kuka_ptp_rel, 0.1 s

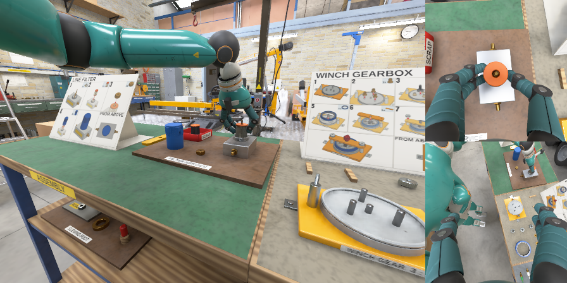R joints 100 55 -18 91 -55 110 -106, 366 -109 467, -10 62 -78, 99 17 1, 126, tips 0 -75 146, 12 74 147, -12 74 147. L joints 65 74 -50 100 -121 71 -34, 590 368 91, 52 12 -85, 22 -98 0, 32, tips 0 25 146, 12 -24 146, -12 -24 146. Torso joints 470. Base. Head 46 17. Camera 173 67 205, 66 69 -30, 72 -70 0

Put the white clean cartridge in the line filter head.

L: GRIP(16.7)
L: SET_thumb({thumb_x 0.0, thumb_y 3.6, thumb_z 1.1})
L: SET_index({index_x 0.0, index_y -3.7, index_z 1.9})
L: SET_middle({middle_x 0.0, middle_y -3.6, middle_z 1.1})
